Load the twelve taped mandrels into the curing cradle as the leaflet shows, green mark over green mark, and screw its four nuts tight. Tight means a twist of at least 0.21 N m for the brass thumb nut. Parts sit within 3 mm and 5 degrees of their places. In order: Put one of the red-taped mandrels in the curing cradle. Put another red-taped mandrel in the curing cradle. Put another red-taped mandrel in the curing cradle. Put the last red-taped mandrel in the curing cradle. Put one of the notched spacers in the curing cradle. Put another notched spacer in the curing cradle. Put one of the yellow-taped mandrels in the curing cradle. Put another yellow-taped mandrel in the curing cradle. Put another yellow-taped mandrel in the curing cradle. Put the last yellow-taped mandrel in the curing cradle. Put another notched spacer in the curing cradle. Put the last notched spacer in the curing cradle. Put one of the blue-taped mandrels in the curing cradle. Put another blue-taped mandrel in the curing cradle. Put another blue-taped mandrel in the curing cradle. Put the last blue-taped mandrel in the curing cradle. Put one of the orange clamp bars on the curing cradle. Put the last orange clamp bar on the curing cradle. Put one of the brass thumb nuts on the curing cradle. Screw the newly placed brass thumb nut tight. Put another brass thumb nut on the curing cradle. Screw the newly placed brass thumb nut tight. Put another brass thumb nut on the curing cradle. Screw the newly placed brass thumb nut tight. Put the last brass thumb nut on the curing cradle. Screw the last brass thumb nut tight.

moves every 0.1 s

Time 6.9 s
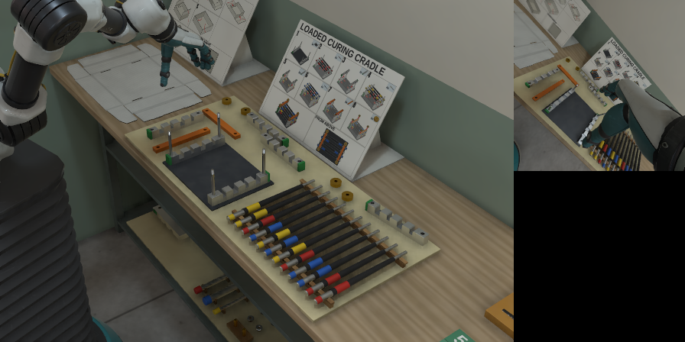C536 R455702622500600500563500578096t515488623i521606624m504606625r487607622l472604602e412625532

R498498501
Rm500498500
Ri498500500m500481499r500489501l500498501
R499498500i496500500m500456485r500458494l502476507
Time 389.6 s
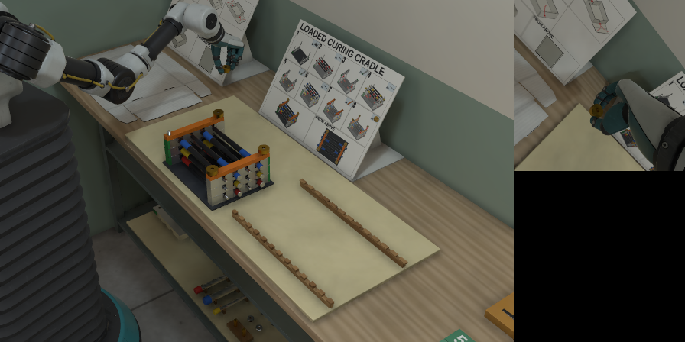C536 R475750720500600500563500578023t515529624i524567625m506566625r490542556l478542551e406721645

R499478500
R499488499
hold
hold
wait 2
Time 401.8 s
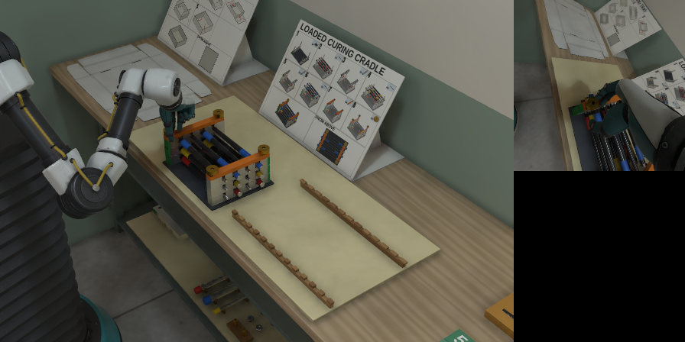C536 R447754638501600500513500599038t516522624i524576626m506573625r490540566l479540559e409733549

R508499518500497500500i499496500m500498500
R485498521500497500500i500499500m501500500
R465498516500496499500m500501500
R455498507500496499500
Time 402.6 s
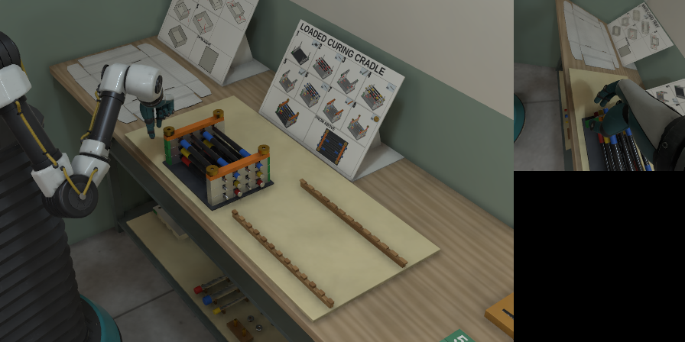C536 R432754640501600500503500600035t516522624i524572625m506573625r490540566l479540559e398743556

R535499488500496501500t499499500
R544499497500496501500
R543500507500497500500m499493499
R531500514500497499500m499494499
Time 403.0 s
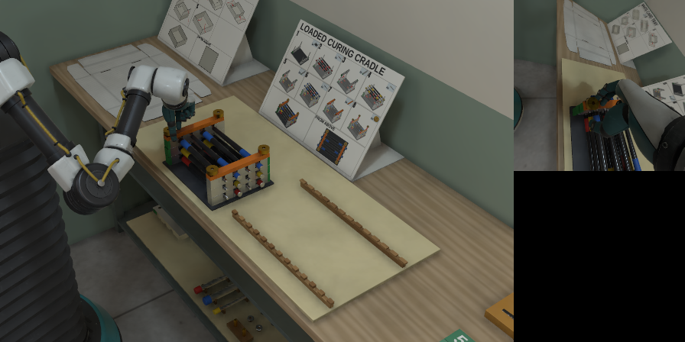C536 R447754639500600500497500600038t515521624i525575626m506573625r490540566l479540559e412732550

R506499519500497499500i499496500m500499500
R482498518500497499500
R462498510500496500500
R454498500500496500500i500501500
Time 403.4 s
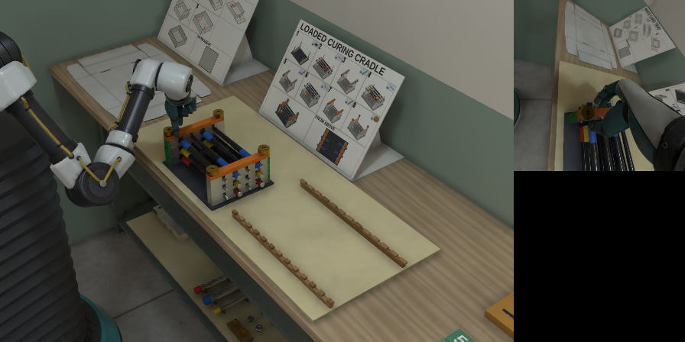C536 R444754645501600500492500600037t512520624i524572626m506572625r490540566l479540559e407739562

R458499490500496500500t503502500
R470498484500496500500t507508500
R495499482500497500500t502503500
R517499485500497501500
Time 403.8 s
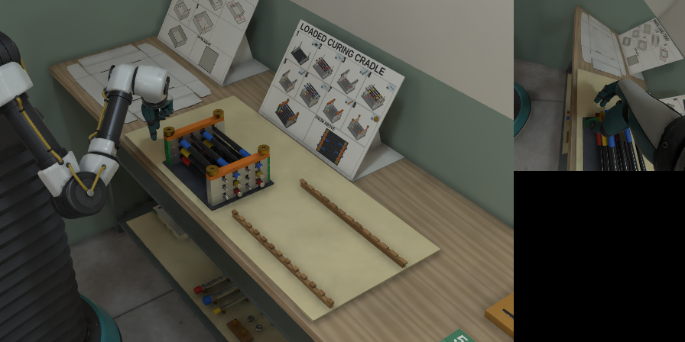C536 R432754639501600500487500599036t516522624i524573626m506572625r490540566l479540559e404738551

R536499494500496501500
R544499505500496500500t499499500
R542500514499497499500m498493499
R529500519499497500500i498494499m499494499
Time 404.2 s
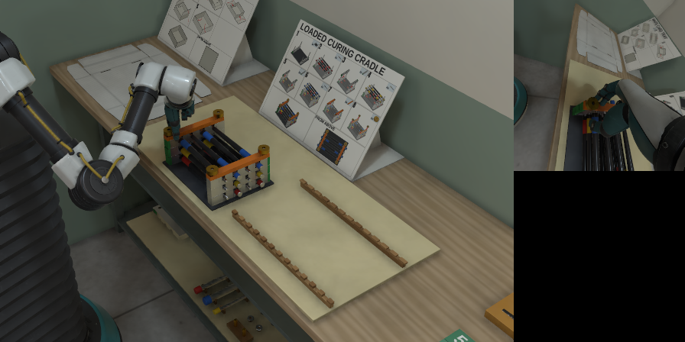C536 R448754640501600500481500598038t515521624i524576626m506573626r490540566l479540559e414732554

R502499519500496500500i499496499m500499500
R480498515500496499500i500499500
R461498504500497499500
R454498493500497500500
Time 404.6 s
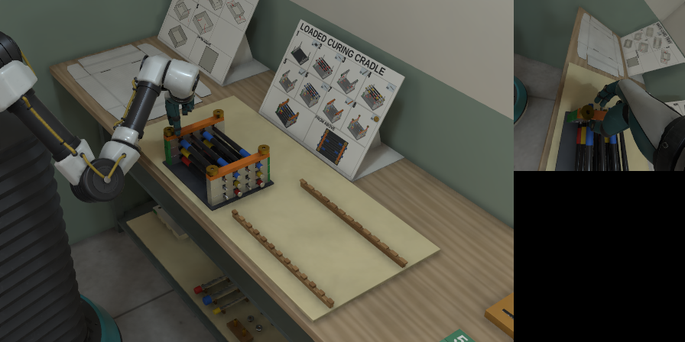C536 R443755645501600500476501597037t512520624i524572625m506572625r490540566l479540559e409738563

R461499483500496500500
R473498480500496500500t507507500
R497498482500496500500t502503500
R519499488500496501500
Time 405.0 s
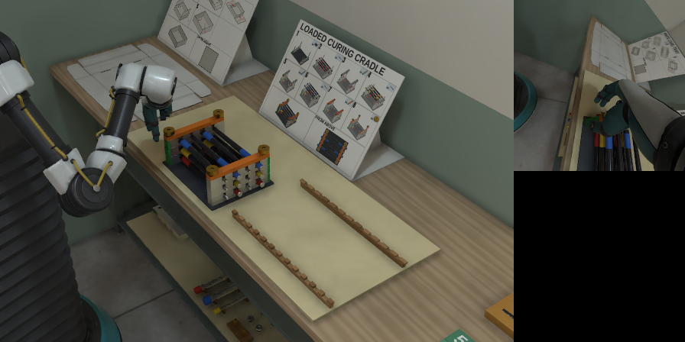C536 R433754637501600500471501596036t516521625i524572626m506572625r490540566l479540559e409734549

R537500501500496501500t499500500
R543499512500497501500
R538499520499497499500
R527500522499497499500i498494499m499495499
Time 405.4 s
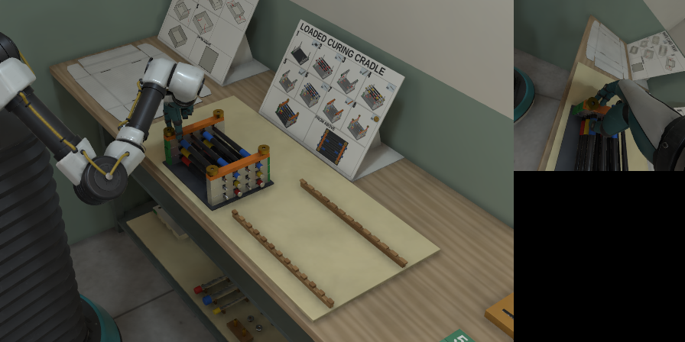C536 R448754641500600500465500594038t515521625i524575626m506573626r490540566l479540559e415732559

R512499516
R502498507m500500499
Rm500501500
Rm500501500
